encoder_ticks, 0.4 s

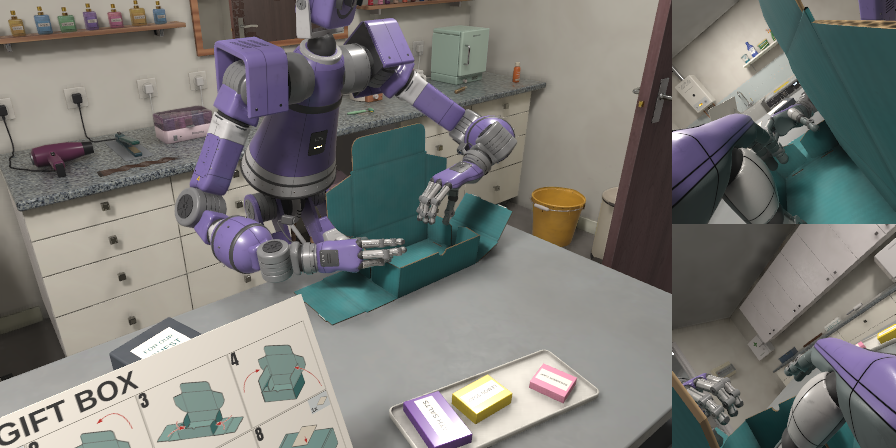R joints 18 31 -6 101 127 -42 -25, 449 -115 936, 5 99 -14, 95 0 32, 96, tips 17 -16 121, 21 105 124, 4 108 124, -11 64 124. L joints 63 41 -42 104 99 -63 -51, 448 37 950, 2 -38 -92, -3 92 -38, 64, tips 14 -6 125, 21 -85 126, 4 -85 126, -12 -86 122. Torso joints 447. Base. Camera 1214 -752 1467, -74 51 -44, 58 82 -3
2254,2399,1977,3195,3487,1572,1763,96,17,-16,121,21,105,124,4,108,124,-11,64,124,2763,2512,1569,3233,3175,1330,1472,64,14,-6,125,21,-85,126,4,-85,126,-12,-86,122,447,0,0,2048

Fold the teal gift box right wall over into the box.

2253,2393,1978,3188,3489,1566,1754,96,13,-18,120,21,107,124,4,108,124,-12,64,124,2668,2639,1713,3210,3399,1276,1302,62,15,-8,125,21,-85,126,4,-86,126,-12,-86,122,447,0,0,2048
